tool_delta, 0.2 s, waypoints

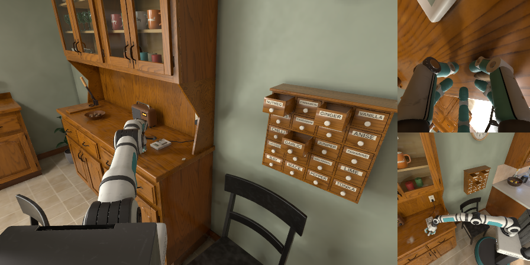R -404 682 1237, -29 84 46, -66 17 -73, 41, tips 0 -27 147, 27 -9 146, 17 23 147, -17 23 147, -27 -9 146. Camera 709, 0 42 91, 100 0 0

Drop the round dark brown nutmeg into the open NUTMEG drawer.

R505502501500500500486t500507500i493502500m495494500r505494500l506502500
